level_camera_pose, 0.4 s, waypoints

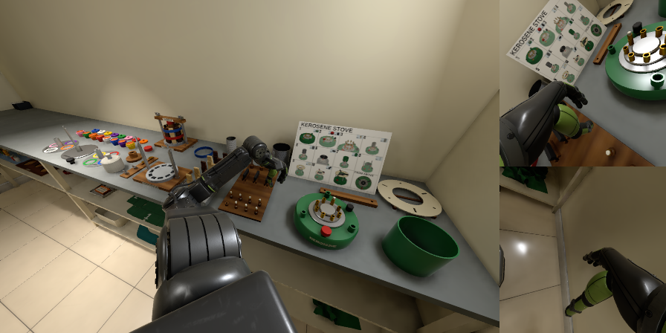R 318 926 -305, -1 97 -22, 88 12 46, 96, tips 15 -12 123, 21 106 124, 4 106 125, -13 107 122, -28 104 102. L 112 462 543, 1 100 1, -81 1 -58, 34, tips 15 -22 124, 23 -71 125, 7 -71 125, -10 -40 66, -21 -39 60. Base. Head 66 35. Camera 1437, 0 57 82, 100 0 0
R579732174499597478588512546096t500500500i500500500m500500500r500500500l500500500 L528615386501600501419501442034t500500500i500500500m500500500r500500500l500500500 B500500500 E500500

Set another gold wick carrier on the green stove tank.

R579731174 L490622375500600501425501433035l500500499
